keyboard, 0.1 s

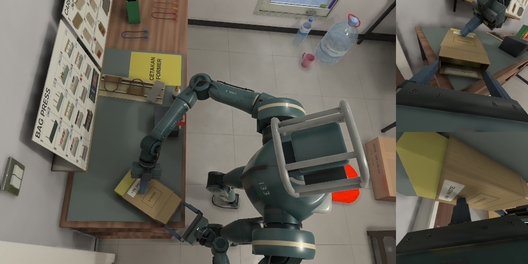R -79 1179 249, -14 75 -64, 98 21 4, 0. L 60 1214 159, -78 27 57, 59 0 81, 105. Base. Camera 1259, 11 91 40, 99 -12 0

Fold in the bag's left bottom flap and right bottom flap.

L> a2 f2 s1 z5
